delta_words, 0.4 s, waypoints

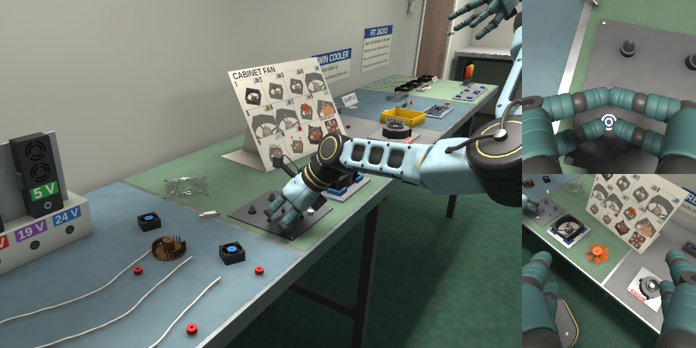R 558 75 1208, -80 60 3, -2 -9 100, 112, tips 19 -66 131, 19 66 131, -19 66 131, -19 -66 131. L 29 448 802, -55 79 26, 43 0 90, 0, tips 19 6 108, 19 -6 108, -19 -11 110, -19 11 110. Base. Camera 462, 0 39 92, 100 0 0

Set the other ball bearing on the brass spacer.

R right 0 tipaway 0 L right 11 up 57 away 19 cw 3 open 1t500501500i500499500m500504498r500496498 B500500500
